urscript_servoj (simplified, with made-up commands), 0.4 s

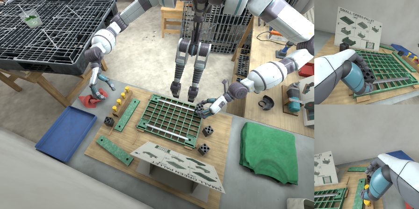R joints 11 55 -2 105 76 -45 36, 642 -388 994, 17 70 -70, 97 -24 -1, 62, tips 21 17 153, 30 99 155, 6 100 154. L joints 25 71 -58 120 22 -11 94, 471 186 862, 0 -75 -67, -100 -1 2, 48, tips 22 -23 153, 30 -92 155, 6 -92 154. Torso joints 554. Base. Camera 1027 136 1726, -48 -23 -85, -37 93 -5
right: servoj([0.1849, 0.9642, -0.0275, 1.8389, 1.3189, -0.7789, 0.6355])
right: rq_move(122)
right: set_thumb([0.021, 0.017, 0.153])
right: set_index([0.030, 0.099, 0.155])
right: set_middle([0.006, 0.100, 0.154])
left: servoj([0.4406, 1.2344, -1.0135, 2.0888, 0.3759, -0.1912, 1.6367])
left: rq_move(152)
left: set_thumb([0.022, -0.023, 0.153])
left: set_index([0.030, -0.092, 0.155])
left: set_middle([0.006, -0.092, 0.154])
set_torso([0.554])
set_base([0.000, 0.000, 0.0000])

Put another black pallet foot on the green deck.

right: servoj([0.5241, 0.7571, -0.1203, 1.3973, 1.5201, -1.0393, 0.1150])
left: servoj([0.4153, 1.3004, -0.9382, 2.1775, 0.3461, -0.2592, 1.7365])
left: rq_move(126)
left: set_thumb([0.022, -0.018, 0.153])
left: set_index([0.030, -0.097, 0.155])
left: set_middle([0.006, -0.099, 0.154])
set_torso([0.555])
